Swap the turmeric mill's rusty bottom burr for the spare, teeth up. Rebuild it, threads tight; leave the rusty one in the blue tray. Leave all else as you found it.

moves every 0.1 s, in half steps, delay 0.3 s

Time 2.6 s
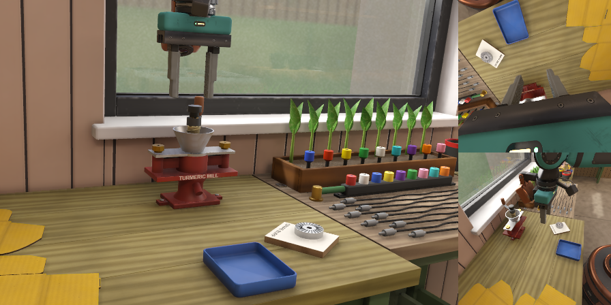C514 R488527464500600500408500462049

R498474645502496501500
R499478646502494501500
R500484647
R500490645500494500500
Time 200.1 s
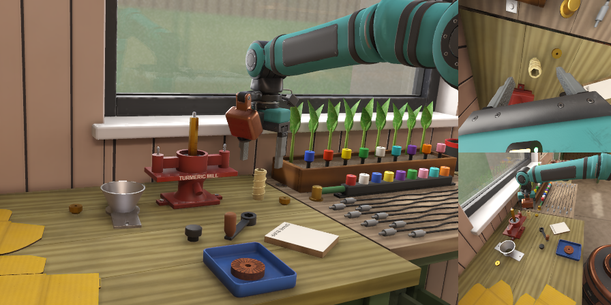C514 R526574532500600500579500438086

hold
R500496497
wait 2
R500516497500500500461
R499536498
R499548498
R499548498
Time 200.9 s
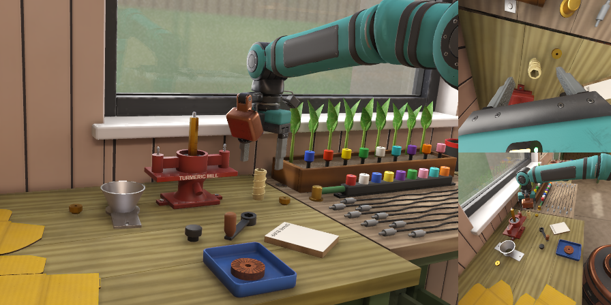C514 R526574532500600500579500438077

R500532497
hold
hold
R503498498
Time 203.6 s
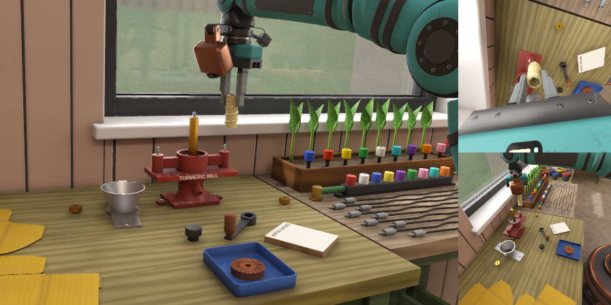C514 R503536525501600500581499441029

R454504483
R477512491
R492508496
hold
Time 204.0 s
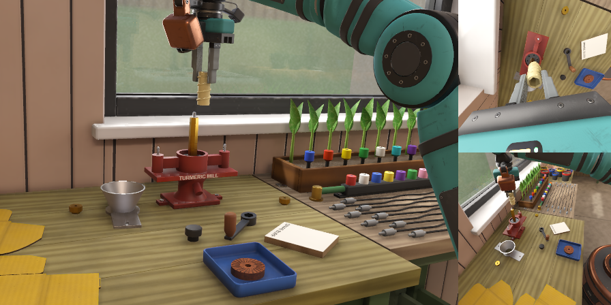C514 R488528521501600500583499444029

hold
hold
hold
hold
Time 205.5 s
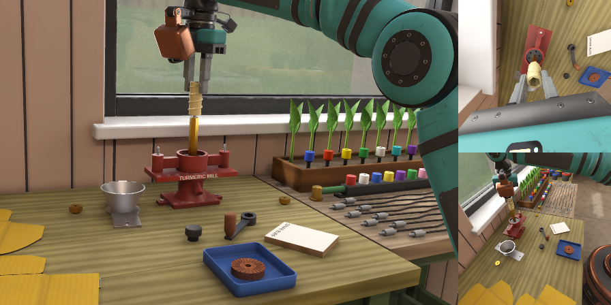C514 R487534520500600500582500442029

hold
hold
R503502500
R503500500
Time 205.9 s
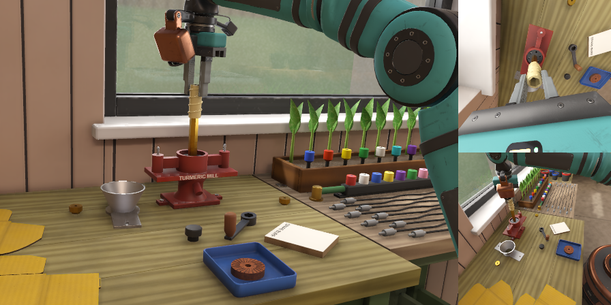C514 R487535520499600500582501442029

hold
R501498502
R500498500
R500500497
R504500495
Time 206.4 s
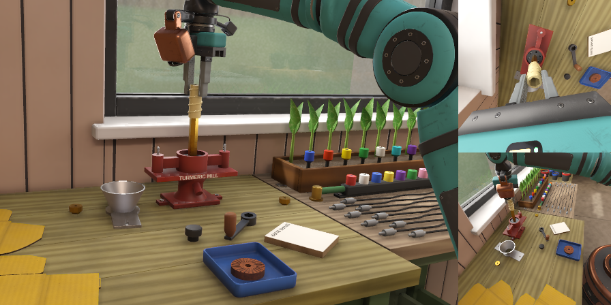C514 R487535520500600500582500442029

R505498494
R508494497
R508496501
R505496504
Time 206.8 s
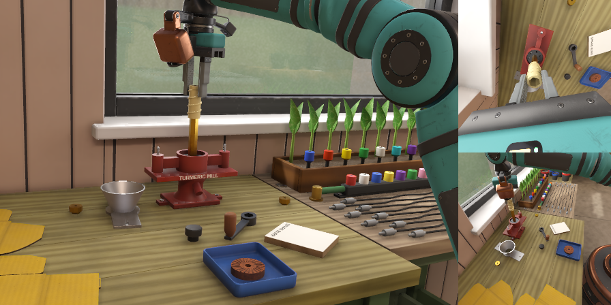C514 R487535520500600500582500442029

R501498504
R501500502
R502502499
R503502498
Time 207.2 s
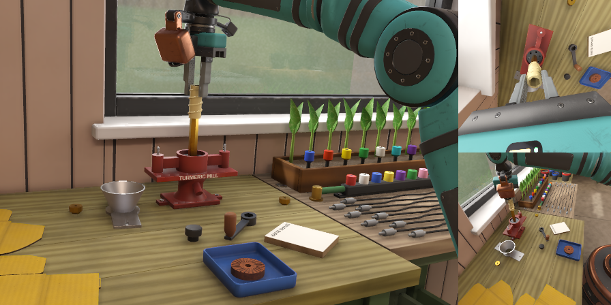C514 R487535520499600499582500443029

hold
R503498498
R503498498
hold
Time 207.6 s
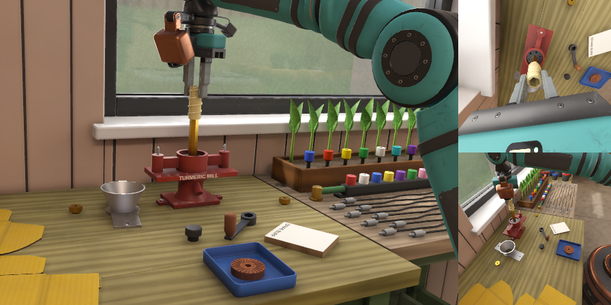C514 R487536521500600500582500442029

hold
R503514498
R503534498
R502562499
R502580499
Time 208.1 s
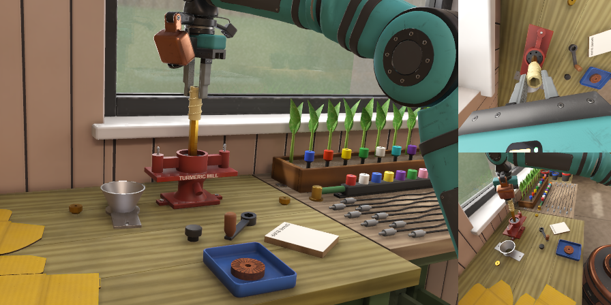C514 R487536520499600500582500442029

R502586499
R503580498
R503564498
R503546498
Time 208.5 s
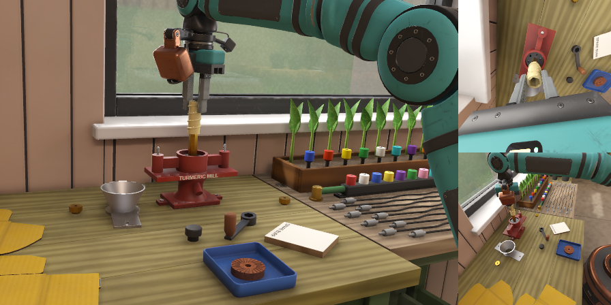C514 R487548520500600500582500442029

R504526499
hold
hold
hold
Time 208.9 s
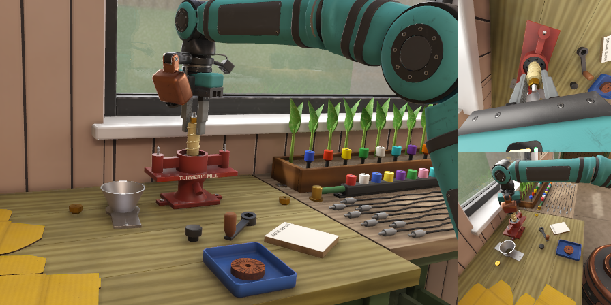C514 R487557520500600500582500442029

R502498499500500500540
R502498499500500500540
R502498499500500500540
R502498499500500500540
R503496498500500500533
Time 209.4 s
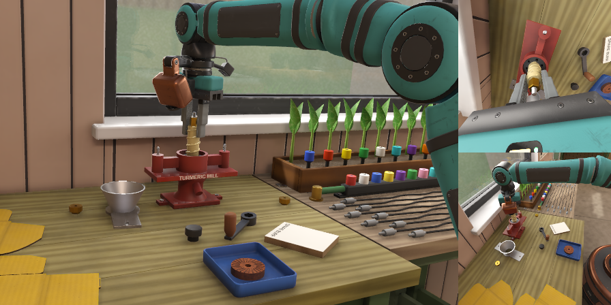C514 R487557520500600500582500442048

hold
R503492498
R502474499
R502452499
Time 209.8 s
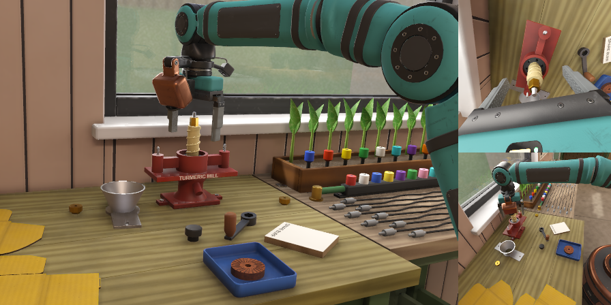C514 R487557520500600500582500442110

R502420499
R500398497500502500500
R490400490500510500500
R476422480500522500500
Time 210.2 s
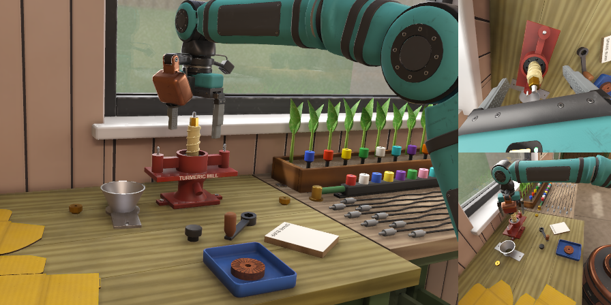C514 R487554520500600500582500442110

R451474464500534500500
R429522451500542500500
R416564440500544500500
R414584438500544500500
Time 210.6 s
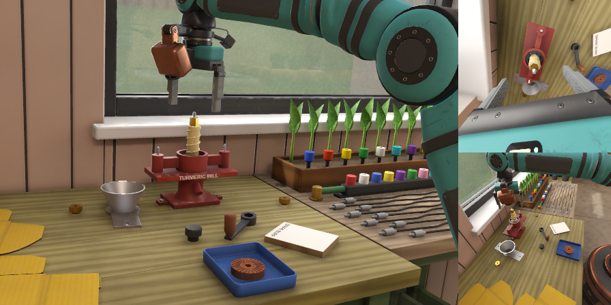C514 R485540519500600500578500438110

R416596438500542500500
R419600441502540501500
R423604443502540501500
R428606446502538501500
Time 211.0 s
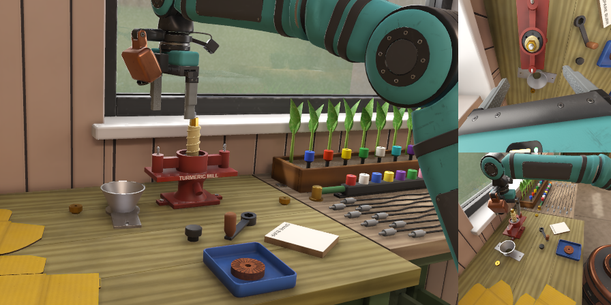C514 R472549510500600500561500421110

R439602453499534502500
R452594462499530502500
R469574475499524502500
R483554484500518500500
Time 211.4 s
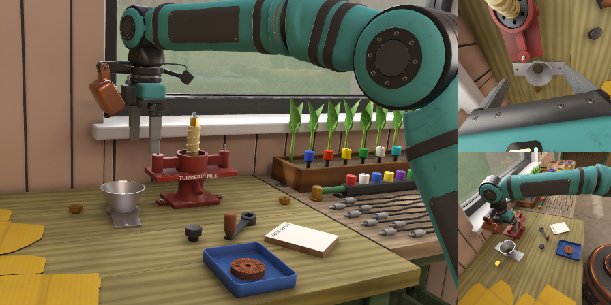C514 R460565502500600500543500410110

R492532493
hold
hold
R503498499
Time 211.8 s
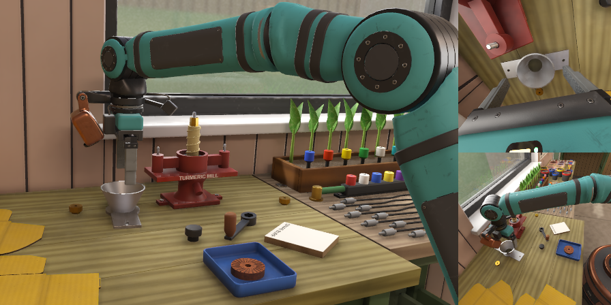C514 R454577498500600500531500405110

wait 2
R503512499
R501528498499500502500
R501540498
R503538499
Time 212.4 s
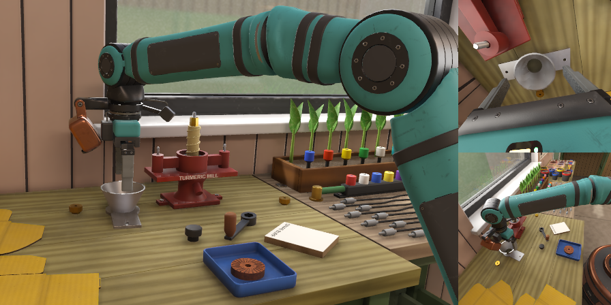C514 R454579498500600500530500405110

R503524499
hold
hold
hold
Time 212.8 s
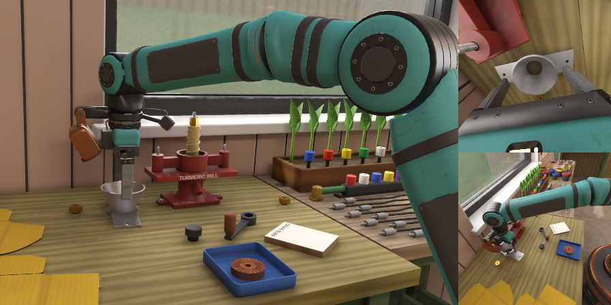C514 R454585498500600500530500405110

hold
R503496499500500500496
hold
R503496499500500500496
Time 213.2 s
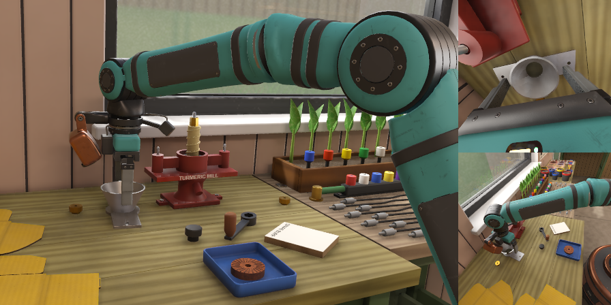C514 R454586498500600500530500405110

hold
R502498501500500500496
hold
R502498501502500501496
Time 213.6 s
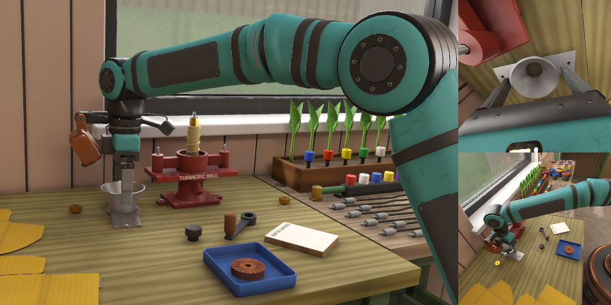C514 R454586498500600500530500405102

R503496499
R503496499500500500496
hold
R503496499500500500496
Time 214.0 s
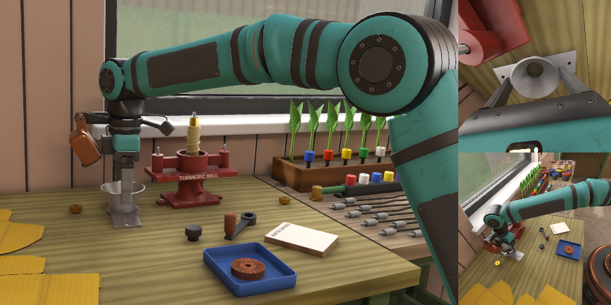C514 R454586498500600500530500405094

hold
R503484499
R503464499500502500500
R503430499500508500500
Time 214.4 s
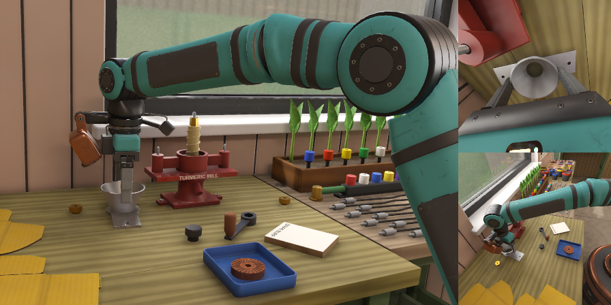C514 R454586498500600500530500405089

R506396502500514500500
R511370505500520500500
R518356509499528502500
R525352515500534502500
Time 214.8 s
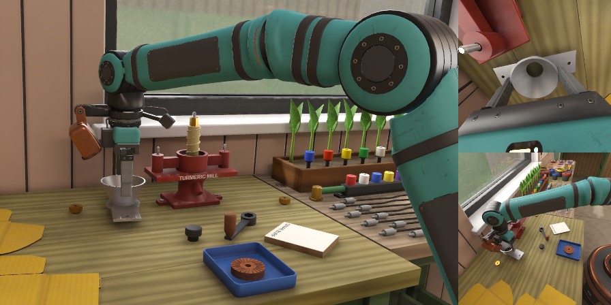C514 R454578498500600500527500404089

R535354520500542500500
R544358528502548500500
R553364534502556500500
R564372541502566500500
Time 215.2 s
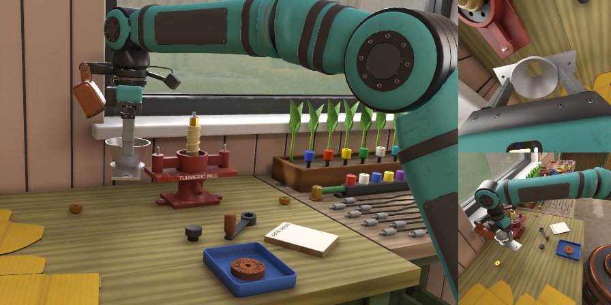C514 R457557500499600500511500401089

R578382549500578500500
R590400559500590500500
R602422567500602500500
R603452567500606500500
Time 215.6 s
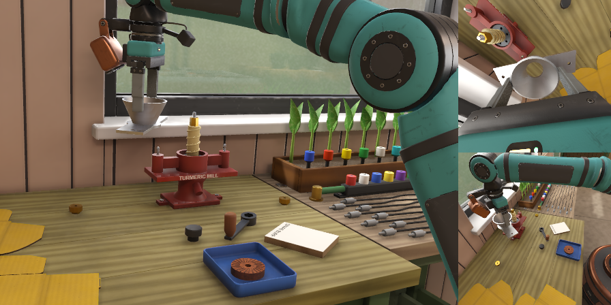C514 R466537506499600500477500403089

R596488562500606500500
R576514548500590500500
R551530531501566499500
R529528515501542498500
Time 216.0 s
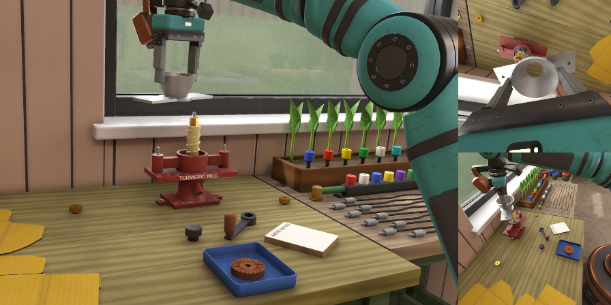C514 R481527516499600500430500429089

hold
R505506498
hold
R503498499
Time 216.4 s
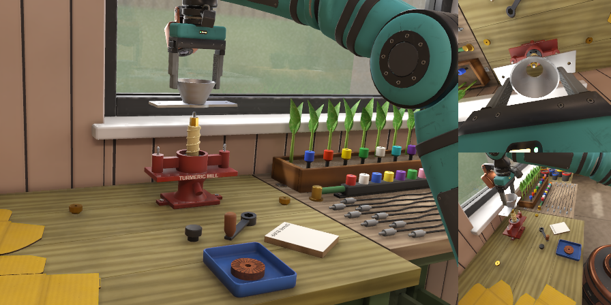C514 R487532520500600501412500453089

hold
R503498499
R503512499
R503528499
R504544497499500502500
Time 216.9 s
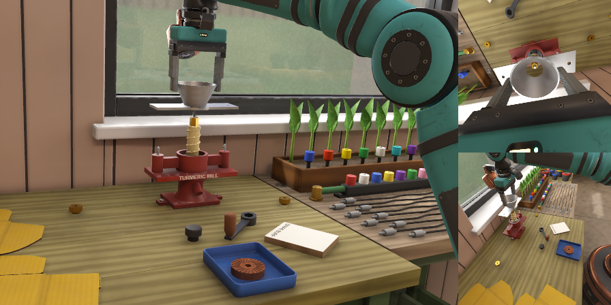C514 R487533520500600501411500454089

R504550497
R504542497
R503532499
R503524499
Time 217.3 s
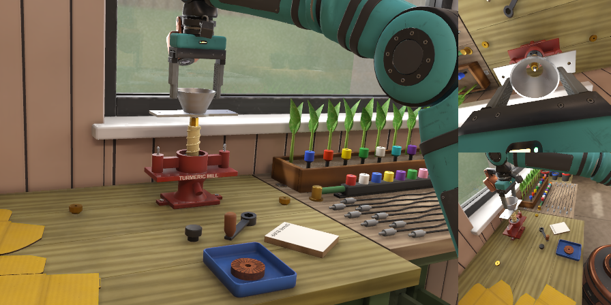C514 R487539520500600500411500454089

R503526499
R504538497
R504550497
R503550499
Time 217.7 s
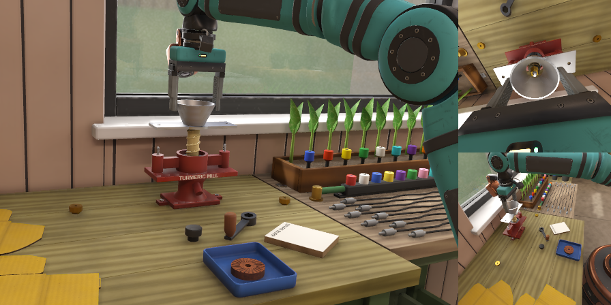C514 R487544520500600500411500454089

R503540499
R501528498
R501522498
R501522498500500500500
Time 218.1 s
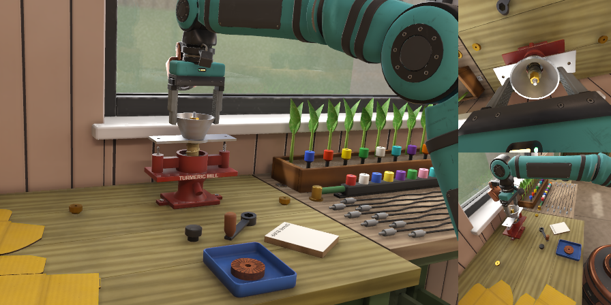C514 R487552520500600500411500454089

R503522499
R504518497
hold
hold
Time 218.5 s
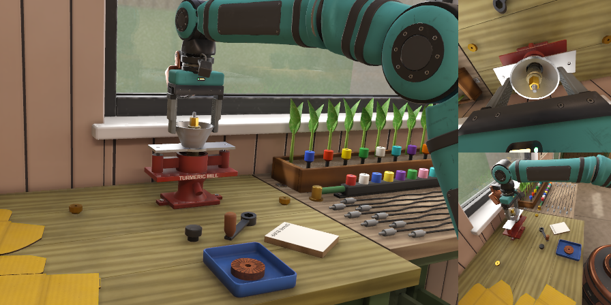C514 R487556520500600500411500454089

R503498499
hold
hold
R503498499500500500521
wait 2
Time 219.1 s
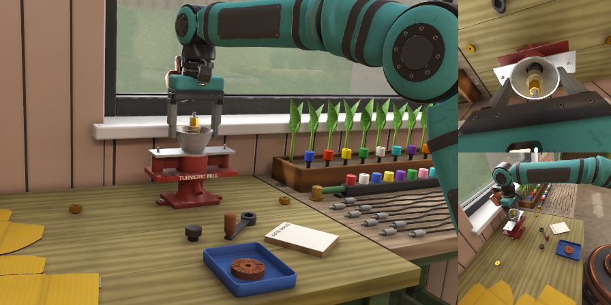C514 R487558520500600500411500454089

hold
R503484499
R503462499
R503430499
R503400499
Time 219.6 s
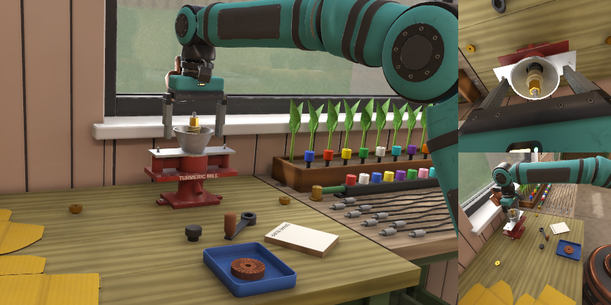C514 R487558520500600500411500454110

R496386495500492500500
R485392490500478500500
R458422476500458500500
R428468460500440500500
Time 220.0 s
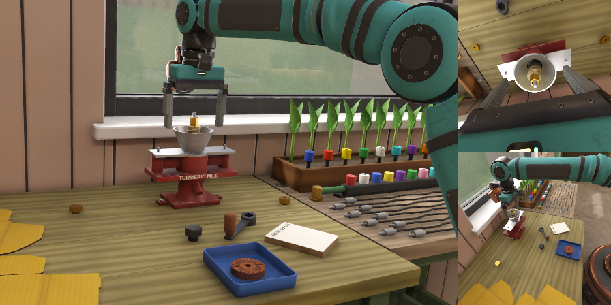C514 R487548520500600500411500454110

R401512447500428500500
R387544440500426500500
R386564438500428500500
R388576439500432500500
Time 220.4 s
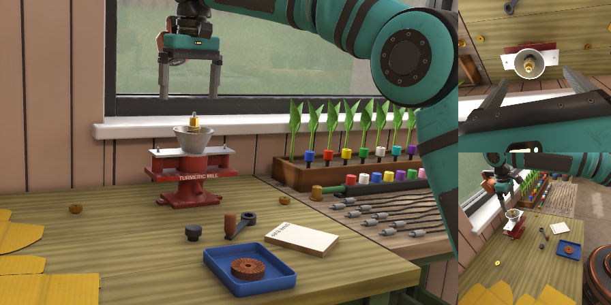C514 R480537517500600500423500436110

R394586441498434501500
R395590443498438501500
R398596444498438501500
R401600447501440502500
